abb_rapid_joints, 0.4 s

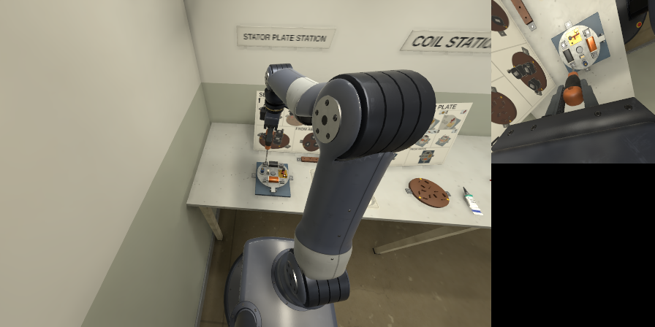R joints -14 27 75 0 78 112, 508 112 1080, -1 0 -100, -99 14 1, 31. Torso joints 513. Base. Head 6 53. Camera 15 161 1530, 60 6 -80, 10 -100 0
MoveAbsJ [-13.9,27.4,75.0,0.2,78.2,111.8], vmax, fine, tool0;
g_MoveTo 31.0;
Set_torso [512.7];
Set_base [0.0,0.0,0.0];
Set_head [5.6,52.6];

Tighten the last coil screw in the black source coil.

MoveAbsJ [-13.9,27.2,74.7,0.0,78.7,69.7], vmax, fine, tool0;
g_MoveTo 0.0;
Set_base [0.0,0.1,0.0];
Set_head [5.5,52.6];
